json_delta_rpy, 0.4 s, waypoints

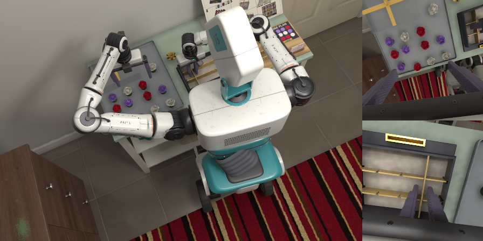R 439 88 34, 0 0 -100, -15 99 0, 22. L 344 356 270, 0 0 -100, 0 -100 0, 128. Base. Camera -426 207 1461, 40 0 -92, -24 -96 -11

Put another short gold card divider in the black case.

{"right": {"position": {"x": -0.8, "y": -2.3, "z": 41.0}, "rotation": {"roll": 0.1, "pitch": 0.1, "yaw": 0.7}}}
